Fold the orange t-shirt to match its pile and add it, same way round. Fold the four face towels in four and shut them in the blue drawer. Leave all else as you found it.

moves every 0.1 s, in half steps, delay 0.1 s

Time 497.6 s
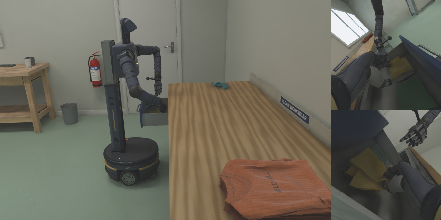C520 R484714810523592530487473595000t516543623i521557625m504555624r487552622l473554610e443636715 L472684855500593463500537593044t515482625i521423626m504424625r487423621l473421609e471597955

hold
Lt505498500i500496500m500499500
Lt530483498i501481499m500487502r500495501l500499500
Lt549461485i502460492m500461500r499480501l497492499
Lt548442468i505443475m500441489r497460495l493479494
Lt520435456i504454473m501441477r496445481l490467485
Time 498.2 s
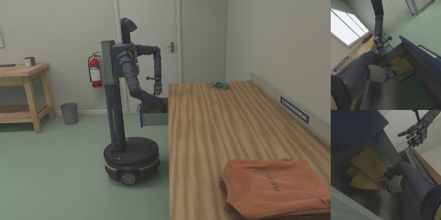C520 R484714810523593530487472595000t516543623i521557625m504555624r487552622l473554610e443636715 L472684855500593463500537593048t554459619i523394622m504398628r487411623l471417609e471597955

Lt489446462i503476483m501462477r497458481l492470483
Lt487471478i501491491l494478484
Lt492490493i499501501m500496496
Lt500508506i493522518m499517512r500508506l499498497
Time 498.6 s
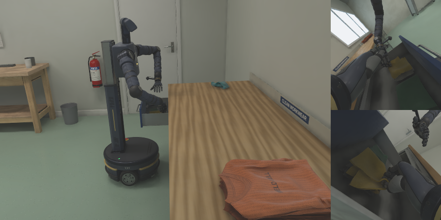C520 R484714810523593530487472595000t516543623i521557625m504555624r487552622l473554610e443636715 L472684855500593463500537593029t559398575i526359599m505349604r483361604l461381590e471597955

Lt494522513i490555529m499570520r502544517l502522513
Lt483536512i493582523m501601488r505586498l510562510
Lt470544501i497571508m502584460r506585461l515576481
Lt472536493m503540456r505553450l512555461
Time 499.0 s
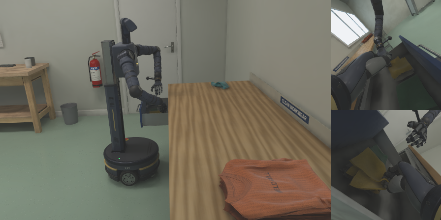C520 R484714810523593530487472595000t516543623i521557625m504555624r487552622l473554610e443636715 L472684855500593463500537593000t548424589i516423629m504437613r487429616l467423604e471597955

Lt480523494i501515497l509521462
Lt489512498i501505499
Lt496503499i500502499m500500495r500500494l502501494
L499502496502500501500t498502499i500503499r500499495
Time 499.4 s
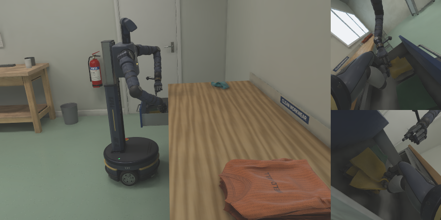C520 R484714810523593530487472595000t516543623i521557625m504555624r487552622l473554610e443636715 L472684855500593463500537593000t523455582i517450625m506457579r490461571l477461561e471597955

L495504491t498501498
L488508481505502503500i500501500
L481514470507502504500
L476520461510502505500
